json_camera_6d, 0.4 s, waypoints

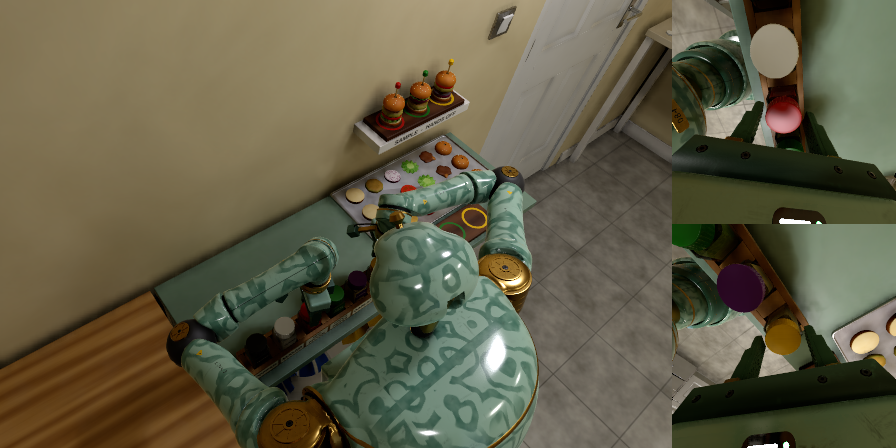R 111 99 1269, -9 62 78, -27 -77 58, 56. L -61 200 1173, -10 62 78, -31 -76 57, 56. Base. Camera 1144, 9 -62 -78
{"right": {"position": [0.111, 0.099, 1.269], "rotation": [-0.960, 0.158, -0.231, -0.267, -0.769, 0.581], "gripper": 0.056}, "left": {"position": [-0.061, 0.200, 1.173], "rotation": [-0.944, 0.184, -0.275, -0.314, -0.761, 0.567], "gripper": 0.056}, "base": [0.000, 0.000, 0.000]}

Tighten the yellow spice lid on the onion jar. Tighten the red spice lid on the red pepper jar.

{"right": {"position": [0.118, 0.063, 1.222], "rotation": [-0.960, 0.155, -0.232, -0.265, -0.772, 0.578], "gripper": 0.055}, "left": {"position": [-0.055, 0.162, 1.126], "rotation": [-0.943, 0.185, -0.275, -0.314, -0.762, 0.567], "gripper": 0.056}, "base": [0.000, 0.001, 0.000]}
